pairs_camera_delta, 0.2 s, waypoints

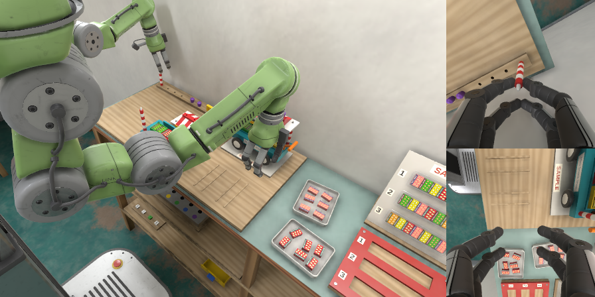R 103 36 783, -4 72 69, 65 -51 57, 51, tips 18 -33 147, 18 34 147, -18 33 147, -18 -33 147. L -253 -348 1250, 16 67 73, -34 -65 67, 7, tips 18 9 147, 18 -14 147, -18 -5 146, -18 7 146. Base. Camera 732, 4 -72 -69

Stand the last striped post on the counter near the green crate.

R: position x=+0 y=+0 z=+0 grip=-1 thumb thumb_x=+0 thumb_y=+0 thumb_z=+0 index index_x=+0 index_y=+0 index_z=+0 middle middle_x=+0 middle_y=+0 middle_z=+0 ring ring_x=+0 ring_y=+0 ring_z=+0 | L: position x=+1 y=-7 z=-7 grip=-7 thumb thumb_x=+0 thumb_y=-8 thumb_z=-3 index index_x=+0 index_y=+12 index_z=-4 middle middle_x=+0 middle_y=+9 middle_z=-4 ring ring_x=+0 ring_y=-8 ring_z=-4 | base forward=+0 left=+0 turn_left=+0.0
